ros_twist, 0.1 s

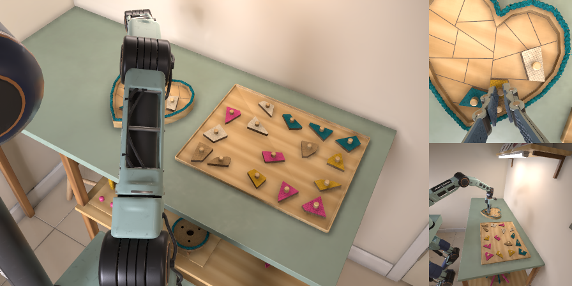R 555 380 53, 0 0 -100, 44 -90 0, 12. Base. Camera -196 -251 974, 58 30 -75, 50 -87 4

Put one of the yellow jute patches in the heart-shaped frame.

twist: {linear: {x: -0.002, y: -0.001, z: -0.003}, angular: {x: 0.00, y: 0.00, z: 0.00}}
gripper: {position: 0.023}
cmd_vel: {linear: {x: 0.000, y: 0.000}, angular: {z: 0.00}}
